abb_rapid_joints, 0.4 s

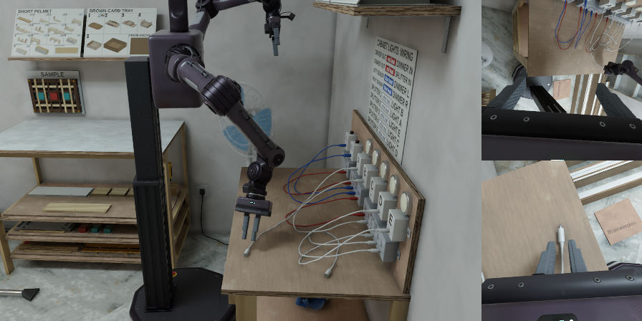R joints 75 66 -126 96 -69 -30 59, 282 -500 908, -20 -50 -84, -93 37 0, 20. L joints 160 55 -138 97 -76 58 129, 460 261 1407, 6 -49 -87, -7 -87 49, 110. Torso joints 911. Base. Camera 204 -1640 1622, 4 93 -37, 100 -5 -1
T_ROB_R: MoveAbsJ [75.3,65.6,-126.3,95.6,-69.1,-30.0,59.2], vmax, fine, tool0;
T_ROB_R: g_MoveTo 19.6;
T_ROB_L: MoveAbsJ [159.9,55.3,-137.6,97.2,-76.3,58.0,128.9], vmax, fine, tool0;
T_ROB_L: g_MoveTo 110.0;
Set_torso [910.9];
Set_base [0.0,0.0,0.0];

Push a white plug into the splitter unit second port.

T_ROB_R: MoveAbsJ [68.6,65.2,-123.9,89.8,-62.8,-30.6,54.1], vmax, fine, tool0;
T_ROB_L: MoveAbsJ [159.9,55.2,-137.6,97.1,-76.3,58.0,128.8], vmax, fine, tool0;
Set_base [-0.1,0.0,0.0];
